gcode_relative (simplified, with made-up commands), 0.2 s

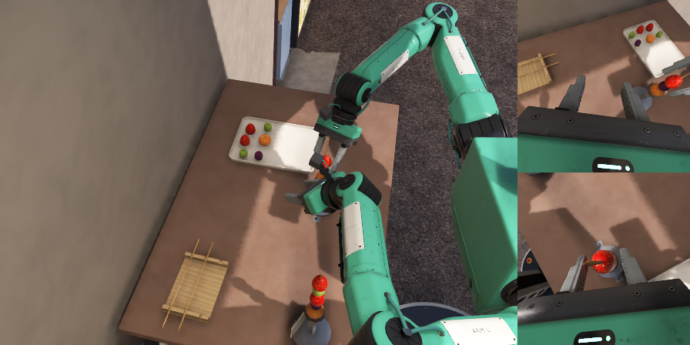R 444 -288 181, 29 44 -85, 83 -56 0, 49. L 521 -122 260, 51 -57 -65, -74 -67 0, 53. Base. Camera 608 678 1228, 1 -66 -75, -100 -2 0

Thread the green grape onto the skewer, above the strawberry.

T1 G91 G1 X-8.5 Y-12.7 Z2.6
T2 G91 G1 X0.2 Y0.4 Z0.0
